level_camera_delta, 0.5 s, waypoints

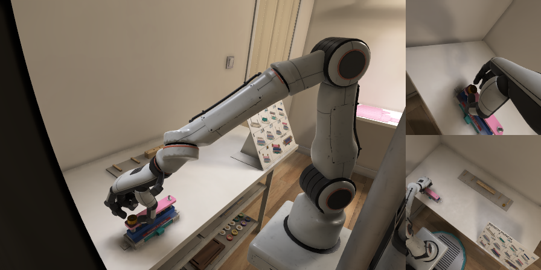R -170 526 538, 0 100 0, -97 0 25, 18, tips 24 39 155, 24 95 156, 9 62 106, -14 57 94, -30 56 85. Base. Camera 1406, 3 41 91, 100 -7 0

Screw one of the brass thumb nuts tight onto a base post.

R501500500500501500492t500505500i500492501m500500499r500500499l500499500 B500499500
